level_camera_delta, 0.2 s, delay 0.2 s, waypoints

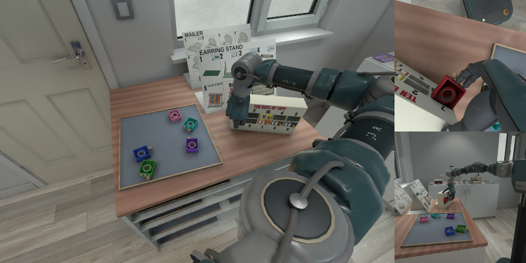R 165 467 524, 9 75 65, -10 66 -74, 76, tips 15 -5 124, 24 86 126, 6 86 125, -10 40 66, -22 39 60. Base. Head -50 48. Camera 1420, 0 74 67, 100 0 0

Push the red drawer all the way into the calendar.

R502504504505500499485t500528500i500500500m500500500r500500500l500500500 B500500500 E502500
